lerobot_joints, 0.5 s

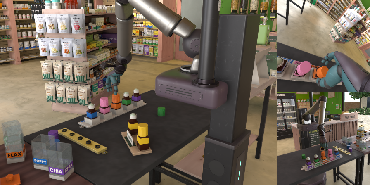R joints -26 55 -32 109 -29 -15 62, 572 -29 144, 0 0 -100, 95 -32 0, 55, tips 15 12 125, 24 81 126, 6 82 125, -10 40 66, -21 39 59. Torso joints 831. Base. Camera -442 947 582, 62 -73 -30, -76 -65 0
{"j1.pos": -25.6, "j2.pos": 55.4, "j3.pos": -32.4, "j4.pos": 108.7, "j5.pos": -28.7, "j6.pos": -15.2, "j7.pos": 62.2, "grip.pos": 57, "thumb_x.pos": 14.5, "thumb_y.pos": 11.7, "thumb_z.pos": 124.7, "index_x.pos": 23.7, "index_y.pos": 81.3, "index_z.pos": 125.5, "middle_x.pos": 6.2, "middle_y.pos": 82.0, "middle_z.pos": 125.2, "ring_x.pos": -9.9, "ring_y.pos": 40.1, "ring_z.pos": 66.3, "little_x.pos": -21.2, "little_y.pos": 39.3, "little_z.pos": 59.2, "t1.pos": 831.4, "forward.pos": 0.0, "left.pos": 0.0, "turn_left.pos": 0.0}

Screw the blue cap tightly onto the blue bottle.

{"j1.pos": -40.7, "j2.pos": 53.6, "j3.pos": -31.9, "j4.pos": 112.4, "j5.pos": -28.4, "j6.pos": -18.9, "j7.pos": 57.6, "grip.pos": 57, "thumb_x.pos": 14.7, "thumb_y.pos": 11.9, "thumb_z.pos": 124.7, "index_x.pos": 23.7, "index_y.pos": 81.3, "index_z.pos": 125.6, "middle_x.pos": 6.2, "middle_y.pos": 82.4, "middle_z.pos": 125.5, "ring_x.pos": -9.9, "ring_y.pos": 40.1, "ring_z.pos": 66.4, "little_x.pos": -21.7, "little_y.pos": 39.6, "little_z.pos": 59.1, "t1.pos": 831.4, "forward.pos": -0.2, "left.pos": 0.1, "turn_left.pos": 0.0}
